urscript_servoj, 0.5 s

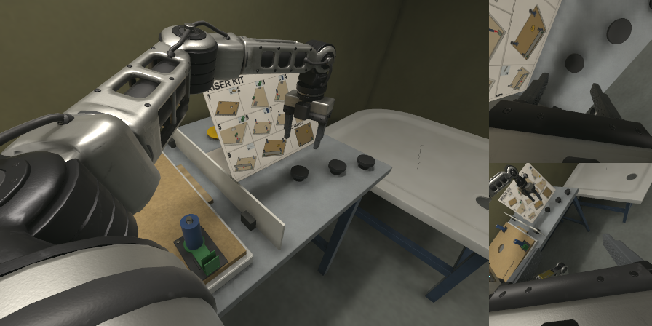R joints 91 108 -50 134 -45 66 0, 296 -258 1137, 52 62 -58, 63 -74 -22, 110. L joints 102 44 -111 60 -76 84 27, 556 369 905, 0 0 -100, 24 -97 0, 76. Torso joints 347. Base. Head 50 38. Camera 96 66 1233, 51 60 -62, 77 -64 0
servoj([1.5927, 1.8909, -0.8770, 2.3347, -0.7770, 1.1539, -0.0025]) # right
rq_move(0) # right
servoj([1.7830, 0.7697, -1.9442, 1.0450, -1.3272, 1.4587, 0.4799]) # left
rq_move(78) # left
set_torso([0.347])
set_base([0.000, 0.000, 0.0000])
set_head([0.8721, 0.6638])

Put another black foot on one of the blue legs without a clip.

servoj([1.6056, 0.7236, -1.9437, 0.9878, -1.3482, 1.2950, 0.4612]) # left
